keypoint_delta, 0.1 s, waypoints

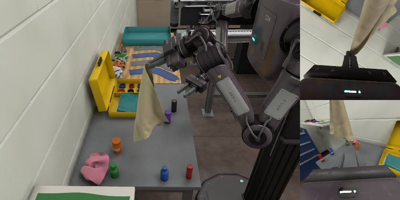R 152 679 991, -77 21 -61, -62 0 78, 35. L 0 413 795, -82 53 21, 7 45 -89, 2. Base. Camera 905, -1 59 81, 100 2 0

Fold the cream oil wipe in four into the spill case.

R499499500501501501501501501 L500500499499498505500502497 B500501500
